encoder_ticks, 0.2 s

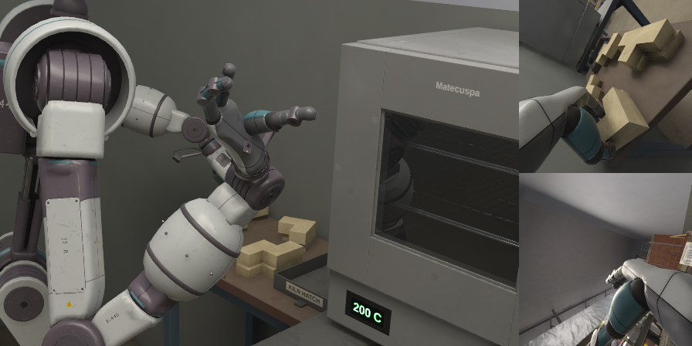R joints 3 16 30 140 -109 -70 129, 253 -579 1411, 22 -80 56, -90 6 43, 119, tips 21 -14 152, 30 130 154, 6 130 155. L joints 26 73 -41 108 81 -31 -60, 576 391 866, 41 13 -90, -32 95 -1, 43, tips 22 -28 153, 30 -90 155, 6 -93 154. Torso joints 554. Base. Camera -157 -1570 1642, 36 88 -31, 93 -37 3
2084,2233,2387,3645,809,1252,3520,119,21,-14,152,30,130,154,6,130,155,2345,2874,1584,3280,2975,1698,1360,43,22,-28,153,30,-90,155,6,-93,154,554,0,0,2048

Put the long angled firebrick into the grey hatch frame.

2082,2232,2387,3644,809,1252,3521,119,21,-14,152,30,130,154,6,130,155,2350,2885,1590,3293,2980,1690,1371,28,23,-55,146,30,-71,150,6,-85,152,554,0,0,2048
